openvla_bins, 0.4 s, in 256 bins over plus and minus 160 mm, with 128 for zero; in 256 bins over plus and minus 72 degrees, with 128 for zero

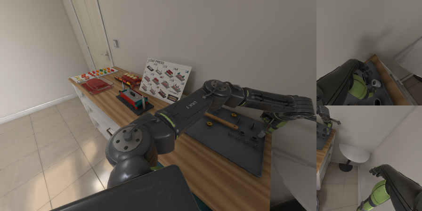R 338 270 -137, 0 80 60, 94 -20 26, 96, tips 15 -12 123, 21 106 124, 4 106 125, -13 107 122, -28 104 102. L 566 120 543, 0 79 62, -67 46 -59, 36, tips 15 -21 124, 24 -72 125, 6 -72 126, -10 -41 66, -21 -39 59. Base. Head 71 37. Camera 497, 0 -80 -60

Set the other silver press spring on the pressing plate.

128 128 128 128 128 128 255 128 128 128 128 128 128 128 128 128 128 128 128 128 128 128 126 128 129 128 128 128 96 128 128 128 128 128 128 128 128 128 128 128 128 128 128 128 128 128 128 128 128
